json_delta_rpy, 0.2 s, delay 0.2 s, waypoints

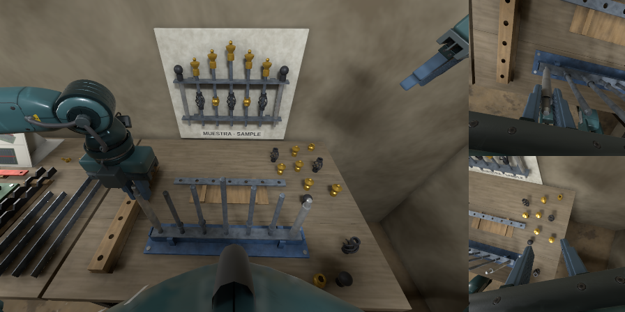R 491 -377 419, 38 18 -91, 42 -91 0, 44. L 349 208 227, 0 0 -100, -3 -100 0, 18. Base. Head 0 43. Camera 112 0 563, 73 0 -69, 0 -100 0

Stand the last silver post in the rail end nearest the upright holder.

{"right": {"position": {"x": -0.3, "y": 0.0, "z": -0.3}}, "left": {"position": {"x": 0.0, "y": 0.0, "z": -8.0}, "rotation": {"roll": -0.1, "pitch": -0.7, "yaw": -0.1}, "grip": 0.00}}
